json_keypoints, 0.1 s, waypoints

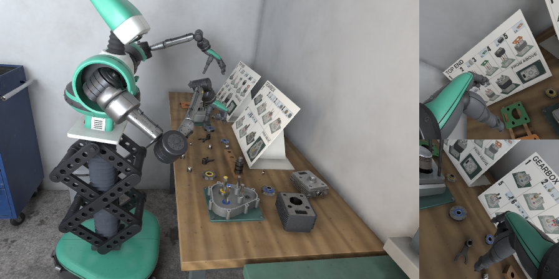R 470 42 84, -1 0 -100, 86 50 -1, 72, tips 15 -13 123, 15 105 124, 7 43 74, -10 40 66, -21 39 60. L 502 486 225, 0 -1 -100, -99 -16 0, 96, tips 15 12 123, 21 -106 124, 4 -106 125, -13 -107 122, -28 -104 102. Base. Camera 280 -1146 574, 13 89 -43, 99 -10 10
{"right": {"points": [470.7, 41.7, 204.0, 430.2, 18.9, 84.2, 509.5, 65.0, 83.7], "thumb": [14.7, -12.6, 122.9], "index": [15.4, 105.2, 123.9], "middle": [6.5, 43.4, 74.1], "ring": [-10.1, 40.2, 66.1], "little": [-21.1, 39.1, 59.8]}, "left": {"points": [502.4, 486.3, 345.0, 444.8, 476.6, 225.2, 559.4, 494.7, 224.8], "thumb": [15.1, 12.0, 123.1], "index": [21.1, -105.7, 124.2], "middle": [4.0, -106.2, 125.3], "ring": [-12.5, -106.9, 121.5], "little": [-28.1, -104.4, 102.2]}, "base": [0.0, 0.0, 0.000]}

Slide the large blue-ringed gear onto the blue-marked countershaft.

{"right": {"points": [462.8, 135.7, 181.7, 424.6, 114.6, 60.9, 503.6, 161.7, 62.7], "thumb": [14.7, -12.7, 122.9], "index": [14.6, 105.4, 123.7], "middle": [6.5, 44.4, 72.6], "ring": [-10.1, 40.2, 65.8], "little": [-21.2, 39.2, 59.3]}, "left": {"points": [503.2, 485.9, 345.3, 445.5, 476.8, 225.5, 560.3, 494.0, 225.1]}}
